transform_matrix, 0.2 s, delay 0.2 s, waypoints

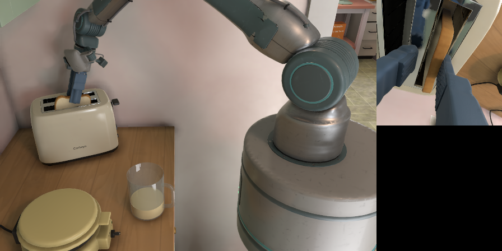R 765 -84 213, 22 26 -94, -74 67 2, 30. Camera 37 704 740, 33 -78 -53, -92 -39 0
matrix: -0.632 -0.745 0.216 0.765 -0.696 0.667 0.265 -0.084 -0.341 0.017 -0.940 0.213; gripper: 0.030

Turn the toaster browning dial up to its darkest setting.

matrix: -0.632 -0.744 0.216 0.760 -0.696 0.668 0.264 -0.089 -0.341 0.017 -0.940 0.220; gripper: 0.033
